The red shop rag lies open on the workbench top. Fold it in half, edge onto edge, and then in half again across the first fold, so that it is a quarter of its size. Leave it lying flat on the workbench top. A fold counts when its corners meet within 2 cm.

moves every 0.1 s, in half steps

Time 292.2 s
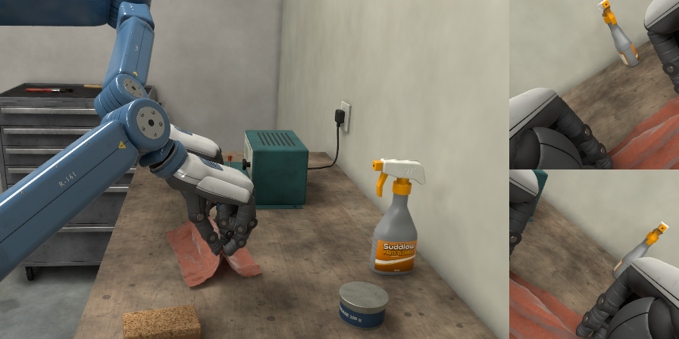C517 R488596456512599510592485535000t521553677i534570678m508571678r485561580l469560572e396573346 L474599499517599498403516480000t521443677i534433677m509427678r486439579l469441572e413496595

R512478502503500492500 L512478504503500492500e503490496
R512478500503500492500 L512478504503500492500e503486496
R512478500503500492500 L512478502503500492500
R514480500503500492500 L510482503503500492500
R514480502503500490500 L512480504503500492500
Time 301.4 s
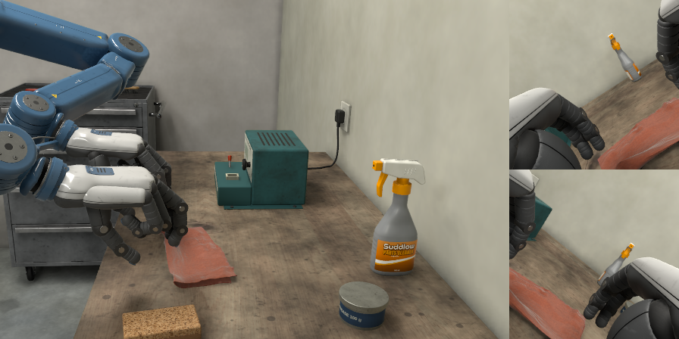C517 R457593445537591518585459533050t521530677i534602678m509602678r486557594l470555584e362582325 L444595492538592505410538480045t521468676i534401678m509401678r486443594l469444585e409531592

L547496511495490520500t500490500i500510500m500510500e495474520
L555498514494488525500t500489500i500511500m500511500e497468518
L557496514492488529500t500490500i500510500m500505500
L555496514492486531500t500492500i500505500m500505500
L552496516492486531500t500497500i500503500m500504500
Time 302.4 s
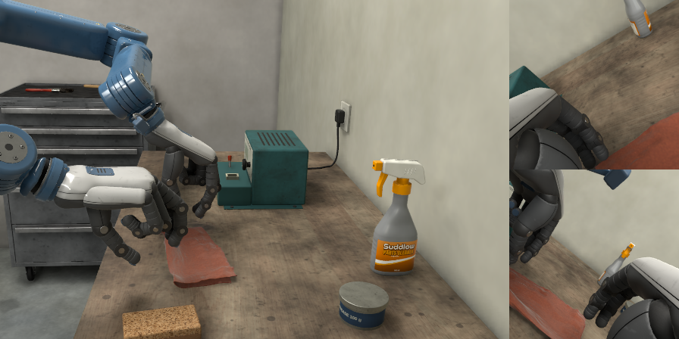C517 R457593445537591518585459533050t521530677i534602678m509602678r486557594l470555584e362582325 L467602500498600498408498461014t521452676i534417678m509416678r485443594l470444584e408523597

L500522500t500500501i500499500m499500500r501500500l500501500
Lm500499500r500500501l500500501
Lt500502501m500499501
L496500497
L496500497
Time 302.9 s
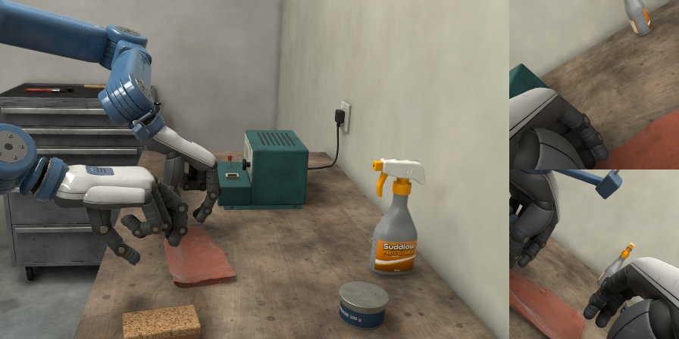C517 R457593445537591518585459533050t521530677i534602678m509602678r486557594l470555584e362582325 L467603500500600498408499462014t521451677i534416678m509416678r486443594l470444585e408525597

hold
hold
L498508498
L496526497
L496536497500498500500
L496532497
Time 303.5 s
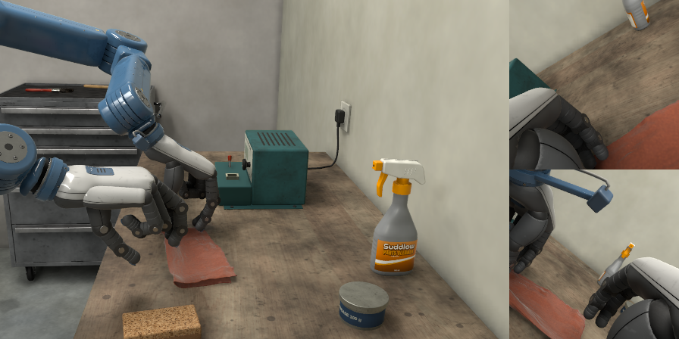C517 R457593445537591518585459533050t521530677i534602678m509602678r486557594l470555584e362582325 L466609500499600498408499461014t521451677i534416678m509416678r486443594l469444585e408528596

L498520498
L496510497
hold
L498500500
L498504500
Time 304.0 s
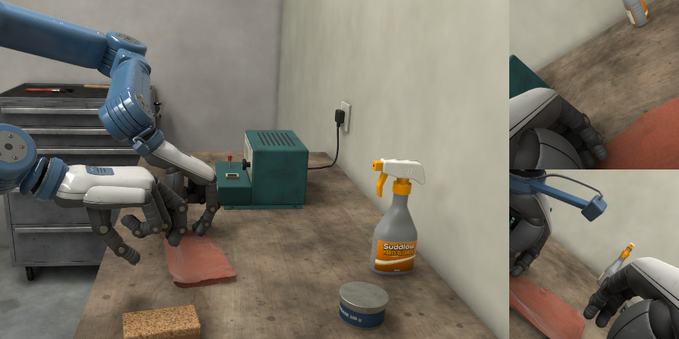C517 R457593445537591518585459533050t521530677i534602678m509602678r486557594l470555584e362582325 L466611500500600498408499461014t522451677i534416678m509416678r486443594l469444585e407530596

Lm500499500
L496504497
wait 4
L498504500497500504500
L500504500497500506500
L500502500497500506500
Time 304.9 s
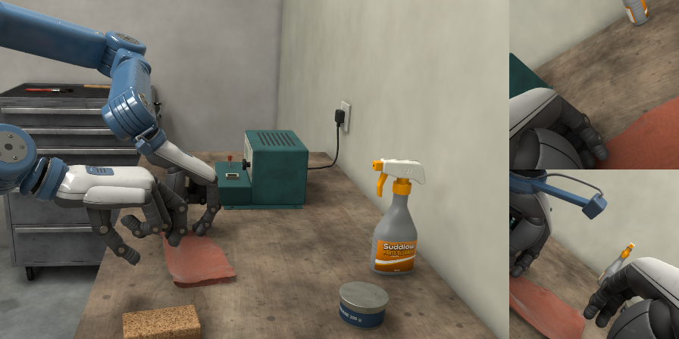C517 R457593445537591518585459533050t521530677i534602678m509602678r486557594l470555584e362582325 L467611500497600497408496461014t521451677i534416678m509416677r486443594l469444585e407530596

hold
L496502497i500500501m501499501
Lm501498501
hold
hold
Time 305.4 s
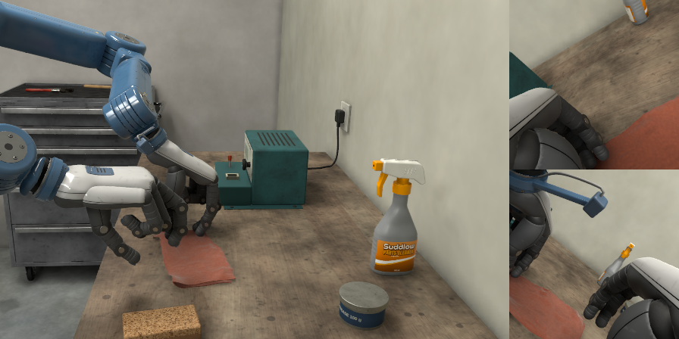C517 R457593445537591518585459533050t521530677i534602678m509602678r486557594l470555584e362582325 L466611500497600496408496461014t521451677i534416679m510416678r486443594l469444585e407529596

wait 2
Lt500507500
Lt499513502
Lt498513502
Lt498513501
Lt498512500
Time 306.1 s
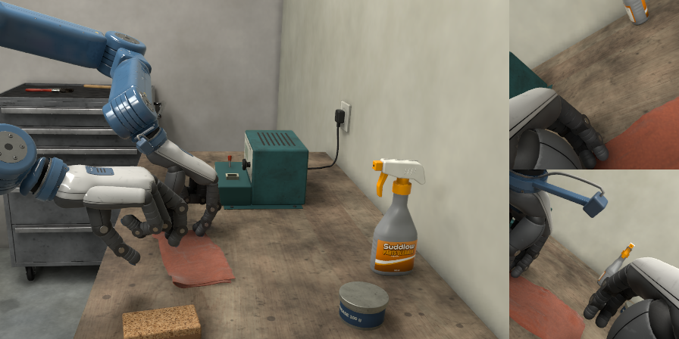C517 R457593445537591518585459533050t521530677i534602678m509602678r486557594l470555584e362582325 L466611500497600496408496461028t520465679i534416679m510416678r486443594l469444585e407529596

Lt498511500
Lt498512500
Lt498511499
Lt499510499
Lt499509499
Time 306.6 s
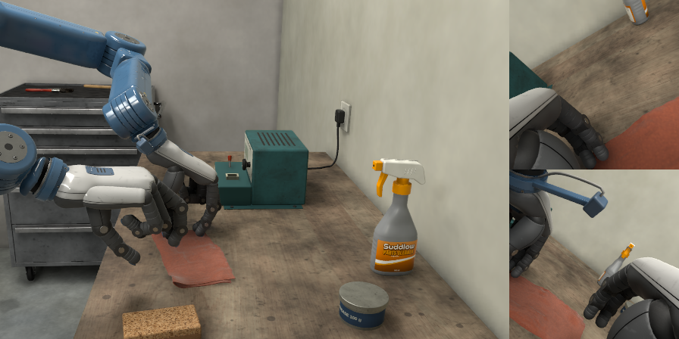C517 R457593445537591518585459533050t521530677i534602678m509602678r486557594l470555584e362582325 L466611500497600496408496461047t517485678i534416679m510416678r486443594l469444585e407529596

Lt499507499
hold
L498496498500500500500
L498490498
L498480498
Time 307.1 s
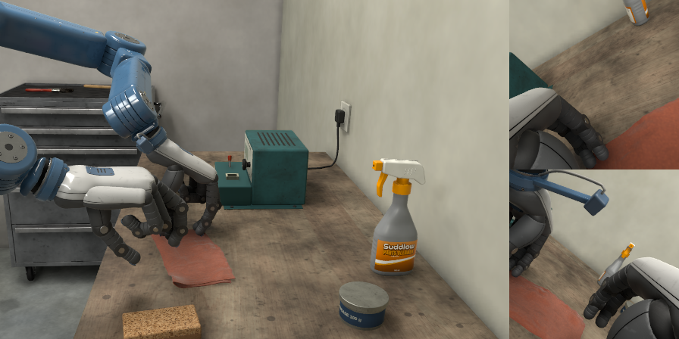C517 R457593445537591518585459533050t521530677i534602678m509602678r486557594l470555584e362582325 L466610500497600496408496461054t516490677i534416679m510415678r486443594l469444585e407529596

L496456499502502500500i500500499
L491432505500504500500
L479422521498510500500e480454538
L481448521498510500500e479466535
hold
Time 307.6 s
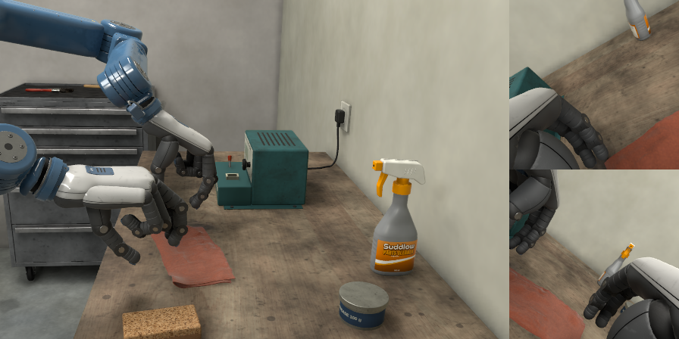C517 R457593445537591518585459533050t521530677i534602678m509602678r486557594l470555584e362582325 L464596503498600495406496466054t516490677i534416678m510415678r486443594l469444585e404522603

L498500500
L501500496
hold
hold
L493490507500502500500t504485500i501493501m500492500
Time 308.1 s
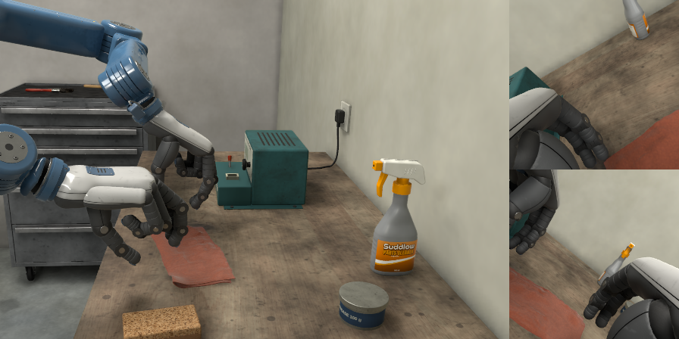C517 R457593445537591518585459533050t521530677i534602678m509602678r486557594l470555584e362582325 L464597503497600495406496466053t516490677i534416678m510414678r486443594l469444585e404522603

L488480516498506498500t505479500i500482501m499483500
L477464533496512497500i500483500
L467452550496518497500
L458442569496522497500
L452438580494526497500e388452589
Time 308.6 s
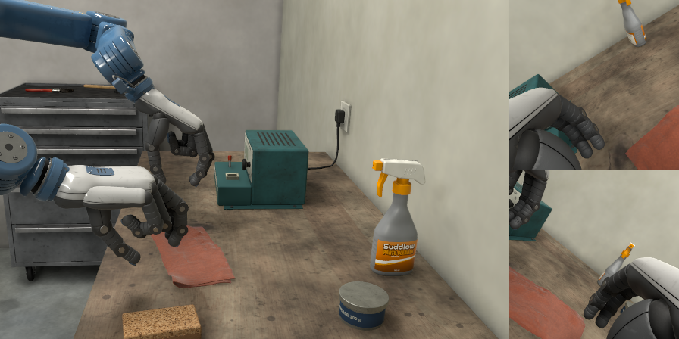C517 R457593445537591518585459533050t521530677i534602678m509602678r486557594l470555584e362582325 L457586515499600493402497480051t521470677i534398678m509398678r486443594l469444585e390516616

L449442586494528499500
L449448586492528499500
L452456582492528497500
L454460578494526497500
L460470567494522499500
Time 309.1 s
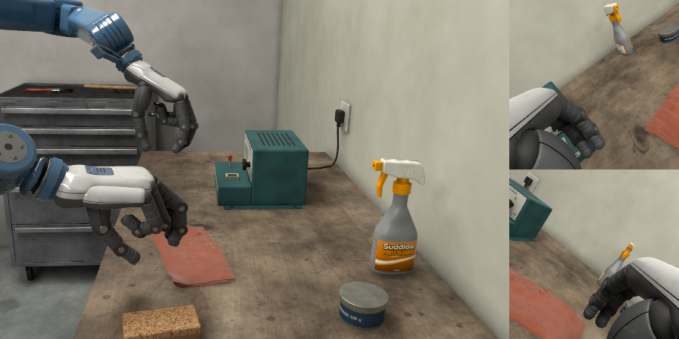C517 R457593445537591518585459533050t521530677i534602678m509602678r486557594l470555584e362582325 L445574536499599489400499505051t521470677i534398678m509398678r486443594l469444585e354506636

L468478554494516499500
L479486537496512499500
L487490522
L493494509500502500500
hold
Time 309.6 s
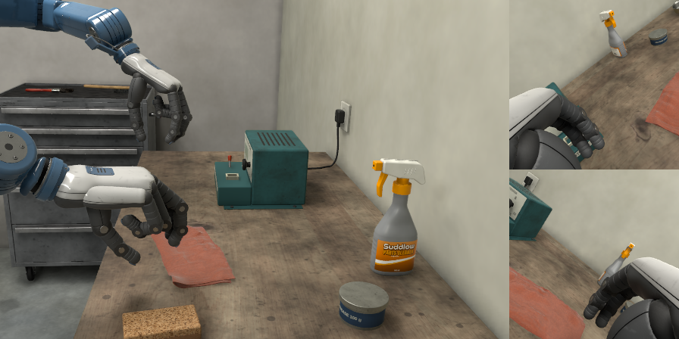C517 R457593445537591518585459533050t521530677i534602678m509602678r486557594l470555584e362582325 L441571544499599486401500512051t521470677i534398678m509398678r486443594l469444585e338502640

hold
hold
R500496500498496502500
R503492505495490505500
R511488510492480511500
R516484514490472515500
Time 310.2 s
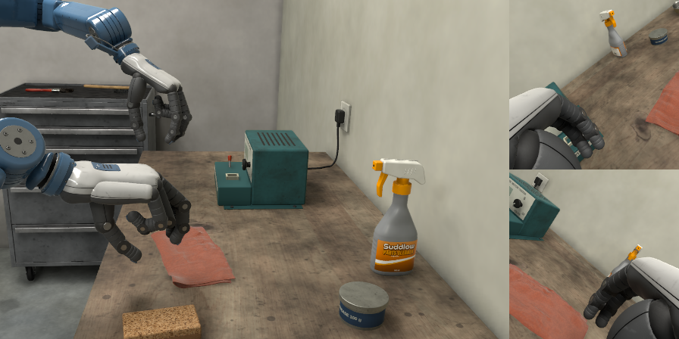C517 R458593446532593517584464540050t521530677i534602678m509602678r486557594l470555584e367578324 L441571544499599486401500512051t521470677i534398678m509398678r486443594l469444585e338502640

R519480521487464520500
R521480525484458524500
R522480529484456526500
R522484531484456524500
R518486531487454522500
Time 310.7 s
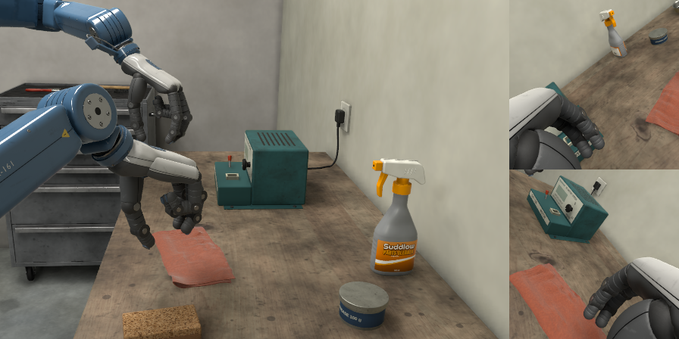C517 R462590453508599510568488572050t521530677i534602678m509602678r486557594l470555584e391562327 L441572544498599487401500512051t521470677i534398678m509398678r486443594l469444585e338502640

R516488531487452518500
R516490531490450513500
R514494530495448509500
R512498530497448506500
R510500532497448504500
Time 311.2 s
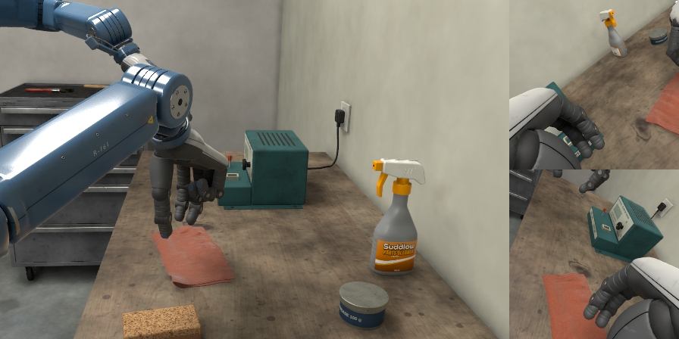C517 R466588461494600500530502595050t521530677i534602678m509602678r486557594l470555584e407554340 L441571544499599487401500512051t521470677i534398678m509398678r486443594l469444585e338502640

R509502534500448502500
R511502536502450500500
R511508536502450498500
R509510536503450496500
R508522531503454496500
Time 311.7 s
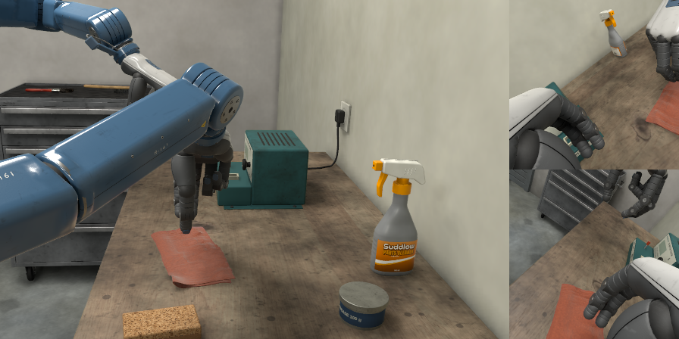C517 R469590470495600498483501599050t521530677i534602678m509602678r486557594l470555584e417552356 L441571544499599487401500512051t521470677i534398678m509398678r486443594l469444585e338502640

R505530523503460496500
R503542510502476498500
R500546502
R498540498
R496522497500502498500
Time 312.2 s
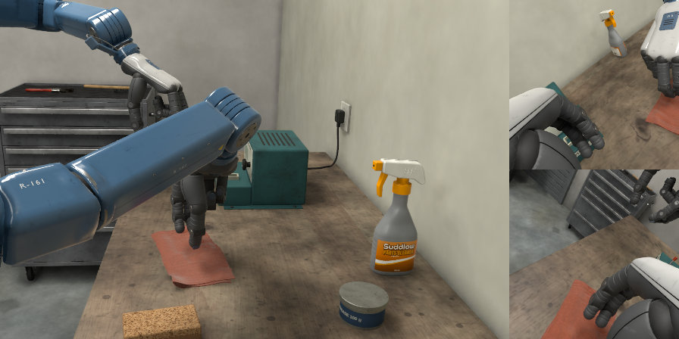C517 R470601474496600498465500594050t521530677i534602678m509602678r486557594l470555584e418555364 L441571544499599486401500512051t521470677i534398678m509398678r486443594l469444585e338502640

R496508497
hold
hold
R498502500
R496516499
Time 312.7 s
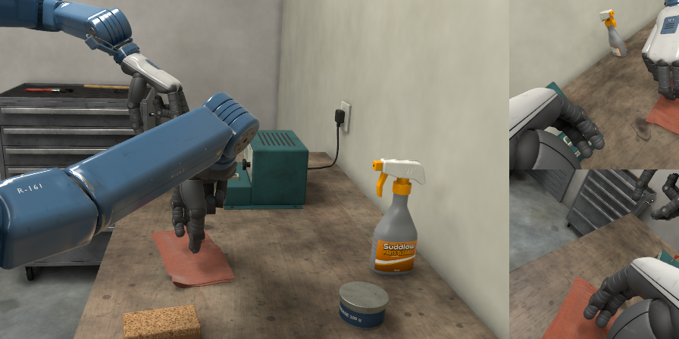C517 R470603474497600498466501594050t521530677i534602678m509602678r486557594l470555584e418556363 L441571544499599486401500512051t521470677i534398678m509398678r486443594l469444585e338502640

R492530499
R492532499
R494526499
R494516499
R494510497
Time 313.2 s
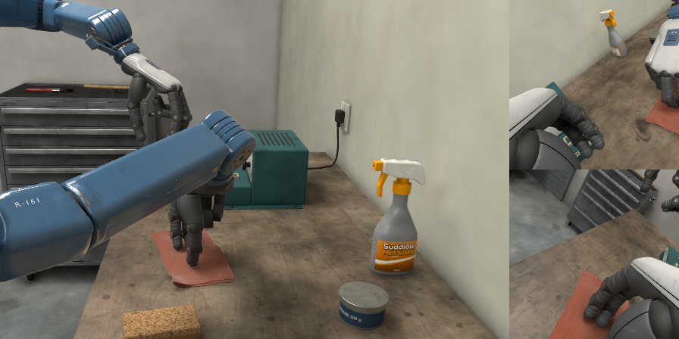C517 R469609474497600498466500594050t521530677i534602678m509602678r486557594l470555584e416559364 L441571544499599486401500512051t521470677i534398678m509398678r486443594l469444585e338502640

R496506497
R498508498
R498506498i500501499
hold
Rt500501500m500501501
hold
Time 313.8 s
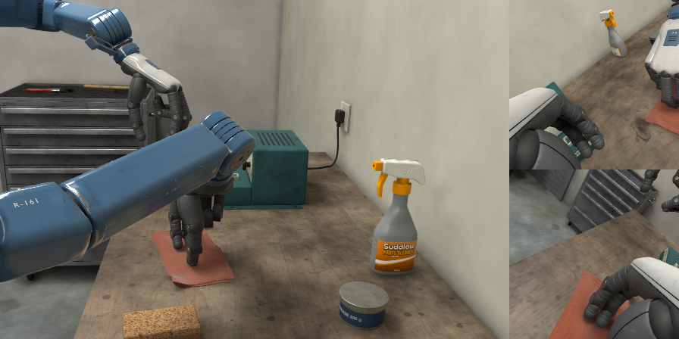C517 R469610474497600499465500594051t522530677i534602678m509602677r486557594l470555584e416560364 L441571544499599486401500512051t521470677i534398678m509398678r486443594l469444585e338502640

Rm500502501
Ri500500501
hold
Rt499502500
hold
Ri500497500m500500501
Rt500505500i500494500m500496501
Ri500494500
R497506495t500505500i500494500m500495500
Rt500505500i500494500m500495500
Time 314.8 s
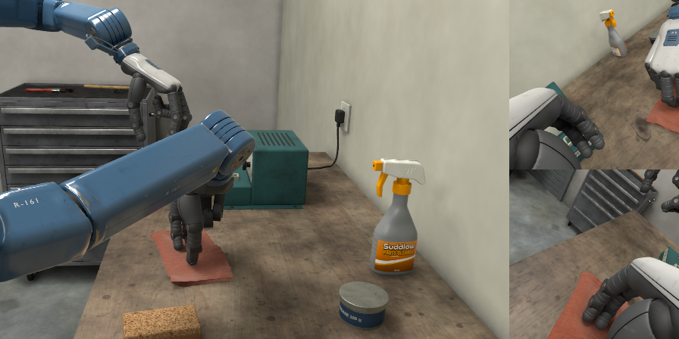C517 R469609474497600499465500594041t521534677i534596678m509598678r486557594l470555584e416560364 L441571544499599486401500512051t521470677i534398678m509398678r486443594l469444585e338502640

Rt500505500i500494500m500495500
Rt500505500i500493500m500495500
Rt500506499i500493499m500495500
R496504497t500506499i500493499m500495500
Rt500506500i500494500m500495500
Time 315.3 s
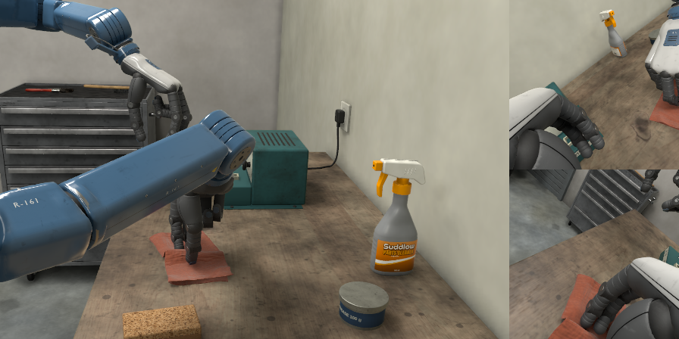C517 R469610474497600498466501594027t521540676i534586678m509590677r486557594l470555584e416560364 L441571544499599486401500512051t521470677i534398678m509398678r486443594l469444585e338502640

R498504498m500496500
R499506496t500504500i500495500m500496500
Rt500506500i500494500m500496501
R496506497t500506500i500494500m500496501
R496506497500500500500t500507499i500494499m500495500
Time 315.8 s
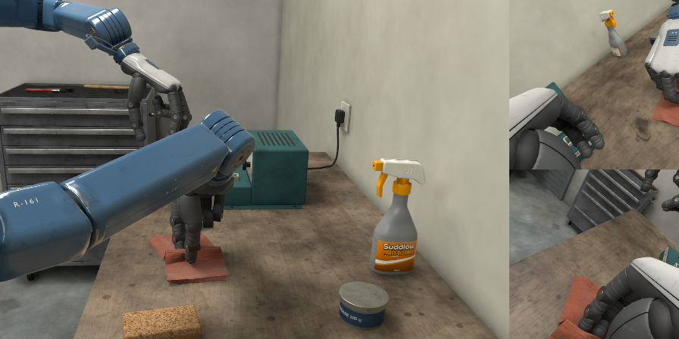C517 R469609474497600498466501594015t521545677i534578679m509583678r486557594l470555584e416559364 L441571544499599486401500512051t521470677i534398678m509398678r486443594l469444585e338502640

R496506497t500503499i499493499m500495500
Ri499493499m500495500
Ri499498499m500495500
Rm500495500
Rm500495500
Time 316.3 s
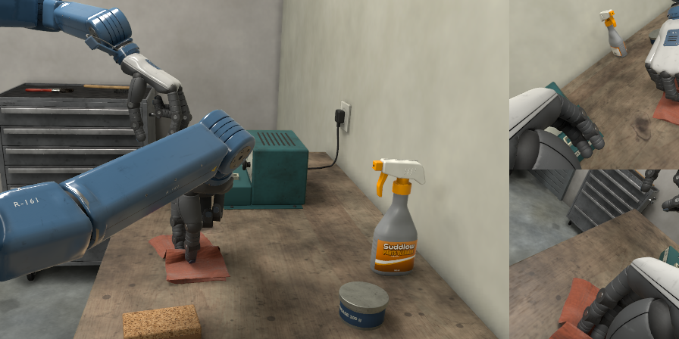C517 R469609474497600498466501594011t521544677i534576678m509575678r486557594l470555584e416560364 L441571544499599486401500512051t521470677i534398678m509398678r486443594l469444585e338502640

Rm500495500
Rt501505500m500499500
Rt501511498i499495499m499498499r500500498l500500499
Rt502517496i498492498m499495497r500500496l501500496
Rt502520494i498490496m499493496r500500496
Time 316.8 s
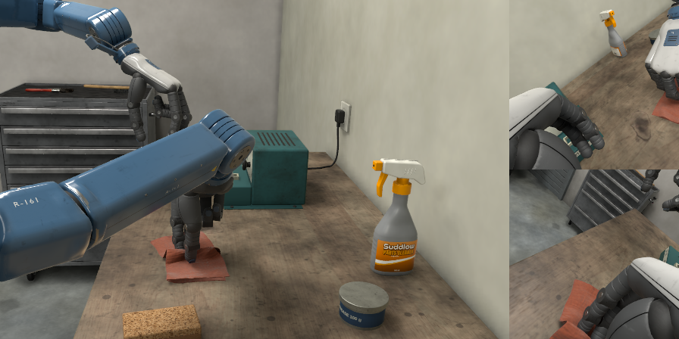C517 R469609474497600498466501594007t520546677i534576679m509572677r486557591l470555582e416559364 L441571544499599486401500512051t521470677i534398678m509398678r486443594l469444585e338502640

Rr500500496l501501496
Ri498490496r500500496l501501496
Ri497490497r500501496
Rr500501496l500501497
Rr500501496l500501497
